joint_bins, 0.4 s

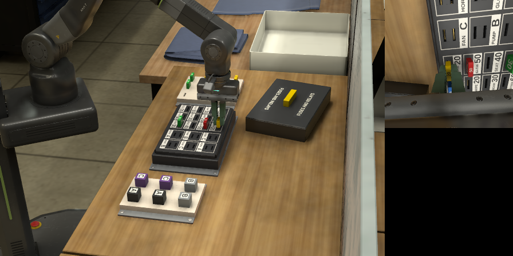R joints 39 50 72 0 58 -97, 469 -412 74, 0 0 -100, -85 52 0, 8. Torso joints 487. Base. Camera -72 -1904 963, 26 83 -50, 95 -32 -4

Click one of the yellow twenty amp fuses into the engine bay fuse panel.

128 132 128 128 124 128 0 128 128 128 128
